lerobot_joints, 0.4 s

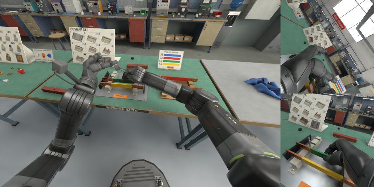R joints 75 13 -72 80 -148 56 -95, 638 81 58, 18 50 -85, 98 -9 16, 1, tips 16 40 125, 21 56 126, 4 55 125, -13 53 122, -27 54 108. L joints 37 21 -25 137 -8 -73 128, 515 119 279, 74 -67 8, -67 -74 6, 96, tips 15 12 123, 21 -106 124, 4 -106 125, -13 -107 122, -28 -104 102. Torso joints 242. Base. Camera 120 -4 479, 67 -5 -74, -6 -100 1
{"right_j1.pos": 74.8, "right_j2.pos": 12.8, "right_j3.pos": -72.4, "right_j4.pos": 79.8, "right_j5.pos": -148.3, "right_j6.pos": 56.5, "right_j7.pos": -95.4, "right_grip.pos": 1, "right_thumb_x.pos": 15.7, "right_thumb_y.pos": 40.1, "right_thumb_z.pos": 124.6, "right_index_x.pos": 20.8, "right_index_y.pos": 56.4, "right_index_z.pos": 125.9, "right_middle_x.pos": 4.3, "right_middle_y.pos": 55.0, "right_middle_z.pos": 125.4, "right_ring_x.pos": -12.5, "right_ring_y.pos": 52.6, "right_ring_z.pos": 121.7, "right_little_x.pos": -27.0, "right_little_y.pos": 54.0, "right_little_z.pos": 108.5, "left_j1.pos": 36.6, "left_j2.pos": 21.0, "left_j3.pos": -25.5, "left_j4.pos": 136.9, "left_j5.pos": -8.2, "left_j6.pos": -72.9, "left_j7.pos": 127.9, "left_grip.pos": 100, "left_thumb_x.pos": 15.0, "left_thumb_y.pos": 12.0, "left_thumb_z.pos": 123.1, "left_index_x.pos": 21.1, "left_index_y.pos": -105.6, "left_index_z.pos": 124.2, "left_middle_x.pos": 4.0, "left_middle_y.pos": -106.2, "left_middle_z.pos": 125.3, "left_ring_x.pos": -12.6, "left_ring_y.pos": -106.9, "left_ring_z.pos": 121.5, "left_little_x.pos": -28.1, "left_little_y.pos": -104.4, "left_little_z.pos": 102.2, "t1.pos": 242.2, "forward.pos": 0.0, "left.pos": 0.0, "turn_left.pos": 0.0}

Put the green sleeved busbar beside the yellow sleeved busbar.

{"right_j1.pos": 74.5, "right_j2.pos": 12.9, "right_j3.pos": -72.6, "right_j4.pos": 79.9, "right_j5.pos": -148.7, "right_j6.pos": 56.2, "right_j7.pos": -95.2, "right_grip.pos": 0, "right_thumb_x.pos": 16.0, "right_thumb_y.pos": 62.1, "right_thumb_z.pos": 115.5, "right_index_x.pos": 19.8, "right_index_y.pos": 43.2, "right_index_z.pos": 120.0, "right_middle_x.pos": 4.5, "right_middle_y.pos": 51.6, "right_middle_z.pos": 123.9, "right_ring_x.pos": -12.1, "right_ring_y.pos": 49.9, "right_ring_z.pos": 120.6, "right_little_x.pos": -27.0, "right_little_y.pos": 54.1, "right_little_z.pos": 108.5, "left_j1.pos": 36.6, "left_j2.pos": 21.0, "left_j3.pos": -25.5, "left_j4.pos": 137.0, "left_j5.pos": -8.3, "left_j6.pos": -72.9, "left_j7.pos": 127.9, "left_grip.pos": 100, "left_thumb_x.pos": 15.0, "left_thumb_y.pos": 11.9, "left_thumb_z.pos": 123.1, "left_index_x.pos": 21.1, "left_index_y.pos": -105.6, "left_index_z.pos": 124.2, "left_middle_x.pos": 4.0, "left_middle_y.pos": -106.2, "left_middle_z.pos": 125.3, "left_ring_x.pos": -12.6, "left_ring_y.pos": -106.9, "left_ring_z.pos": 121.5, "left_little_x.pos": -28.1, "left_little_y.pos": -104.4, "left_little_z.pos": 102.2, "t1.pos": 242.3, "forward.pos": 0.1, "left.pos": 0.1, "turn_left.pos": 0.0}
